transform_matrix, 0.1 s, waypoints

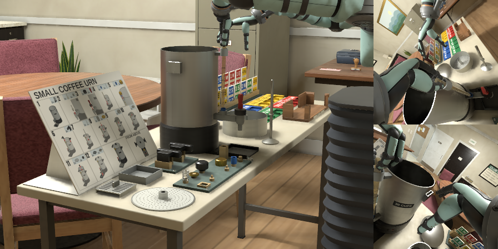R 554 -93 338, 18 31 -93, 95 20 25, 81, tips 13 -10 103, 18 89 104, 3 90 105. L 519 53 357, 3 -2 -100, -45 89 -3, 4, tips 13 -31 105, 20 -48 106, 5 -46 105. Base. Camera -260 1742 548, 46 -85 -24, -88 -48 0
right matrix: -0.264 0.948 0.180 0.554 0.930 0.200 0.310 -0.093 0.257 0.249 -0.934 0.338; gripper: 0.081; thumb: 0.013 -0.010 0.103; index: 0.018 0.089 0.104; middle: 0.003 0.090 0.105
left matrix: -0.891 -0.453 0.026 0.519 -0.454 0.891 -0.021 0.053 -0.013 -0.030 -0.999 0.357; gripper: 0.004; thumb: 0.013 -0.031 0.105; index: 0.020 -0.048 0.106; middle: 0.005 -0.046 0.105
base: 0.000 0.000 0.000

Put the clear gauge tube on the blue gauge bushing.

right matrix: -0.270 0.947 0.177 0.553 0.930 0.209 0.302 -0.094 0.249 0.246 -0.937 0.338
left matrix: -0.891 -0.453 0.017 0.520 -0.454 0.891 -0.025 0.052 -0.004 -0.030 -1.000 0.360; gripper: 0.000; thumb: 0.014 -0.038 0.102; index: 0.019 -0.044 0.105; middle: 0.005 -0.044 0.105
